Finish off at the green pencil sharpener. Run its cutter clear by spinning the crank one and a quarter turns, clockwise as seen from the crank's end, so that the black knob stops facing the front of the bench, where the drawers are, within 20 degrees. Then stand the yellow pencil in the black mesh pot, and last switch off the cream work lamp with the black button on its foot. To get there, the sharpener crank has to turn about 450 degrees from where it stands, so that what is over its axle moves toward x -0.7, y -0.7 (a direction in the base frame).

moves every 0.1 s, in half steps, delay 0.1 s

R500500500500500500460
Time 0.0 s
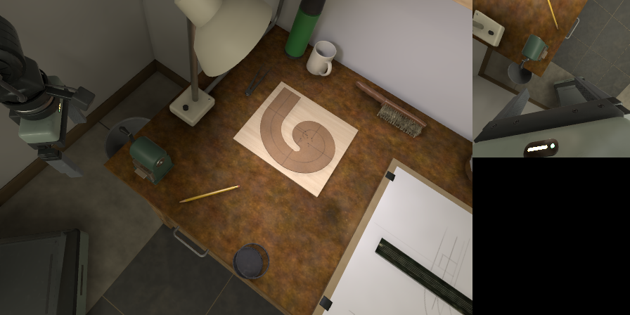C565 R435638313500600500516500401110e412571302

R502500506500504496460
R506500514500508490460
R512498522500516480460
R518494530500522472481
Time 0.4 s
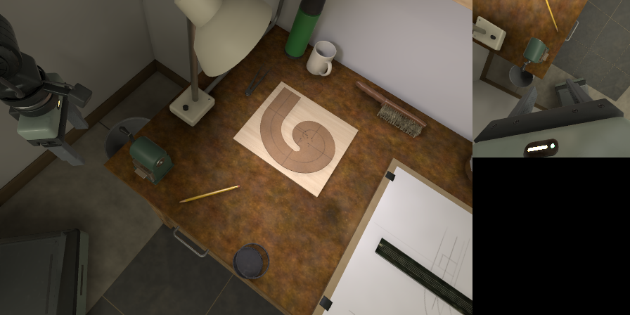C565 R436637315508600500509499400061e408571305

R520488538500526466500
R522480542500530462500
R522472540500532458500
R522464538500532458500
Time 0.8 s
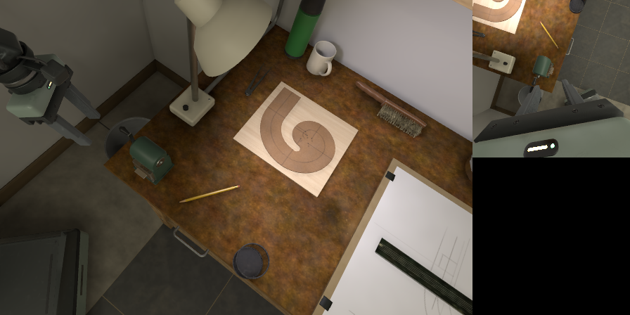C565 R441634324534594494487499401052e397571314

R520458536502530456500
R520452534502530458500
R516446532502532458500
R512440530502532458500
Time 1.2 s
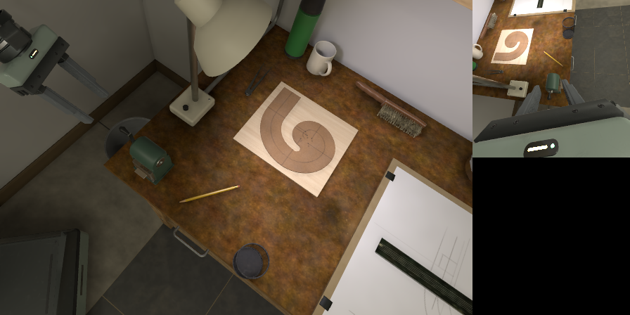C565 R445624331559579484464507407052e387571326

R510436526502530456500
R508430524502530458500
R504434522502528462500
R502444518500524466500
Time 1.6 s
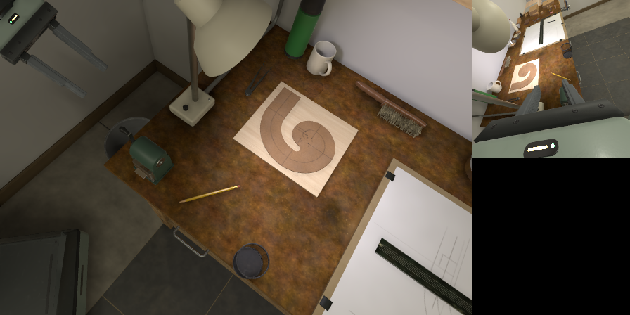C565 R447610337574560470449522417052e380570339

R500458512500518474500
R500470508500512484500
R500480502500506492500
R502490500500504496500
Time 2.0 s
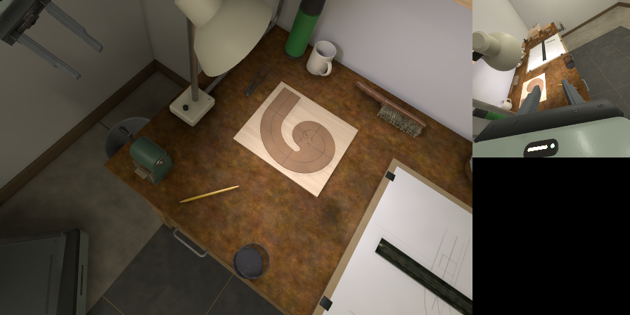C565 R447604339579549463445529422052e378571345

R500496500500502498500
hold
hold
hold
hold
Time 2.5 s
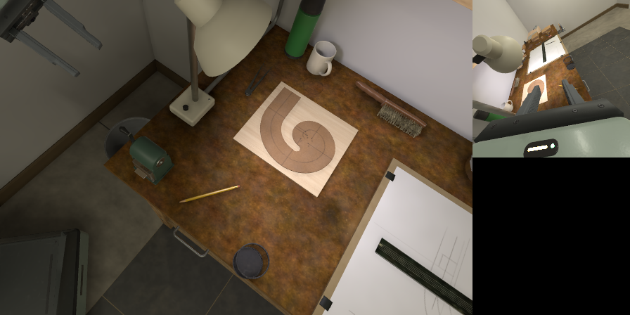C565 R447603339579549462444530423052e378570346

R502506500e500508500
R500514500e500516500
R500524500e500524500
R500532500e500532500
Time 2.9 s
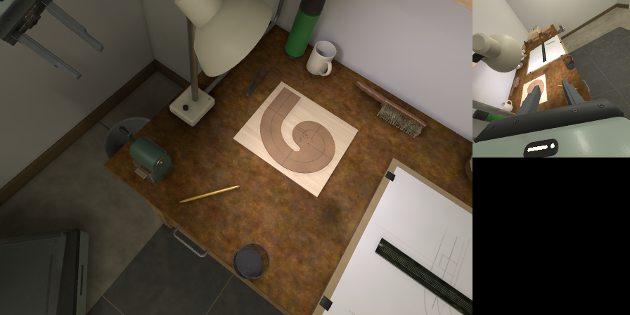C565 R447606339579549462444530423052e378573346

R500540498e500540498
R500548498e502542498
R500556500e504544498
R500556502e504544500
